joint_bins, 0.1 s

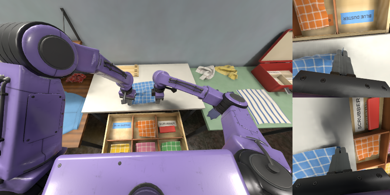R joints 66 33 102 100 -65 -117 14, 452 -92 155, -13 -1 -99, -99 -1 13, 2. L joints 133 -9 17 103 4 -43 21, 445 102 156, -13 0 -99, 26 96 -4, 2. Torso joints 790. Base. Camera 119 -2 749, 53 -2 -85, -3 -100 0

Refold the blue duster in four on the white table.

125 131 128 135 120 130 131 13 131 125 128 135 126 139 128 10 128 128 128 128
